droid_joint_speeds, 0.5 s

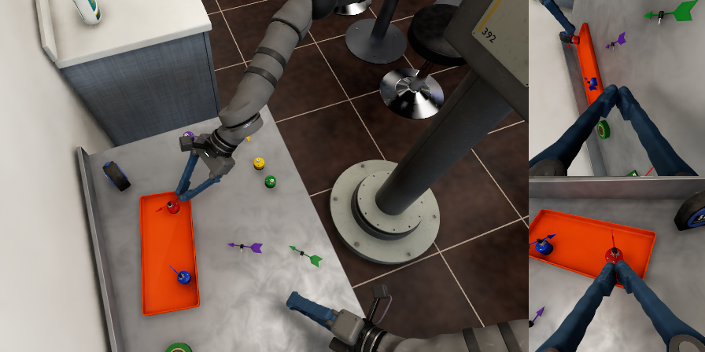R joints 78 16 -98 52 -138 42 39, 845 -115 72, 72 12 -69, 16 -99 0, 0. L joints 92 40 -130 62 -159 -44 -2, 723 232 97, 42 -73 -55, -27 47 -84, 0. Camera 828 273 884, -21 -38 -90, -89 45 1

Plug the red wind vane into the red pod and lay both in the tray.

[-0.10, -0.06, 0.03, -0.20, 0.06, -0.12, -0.07, 1.00, 0.00, 0.00, 0.00, 0.00, 0.00, 0.00, 0.00, 1.00]
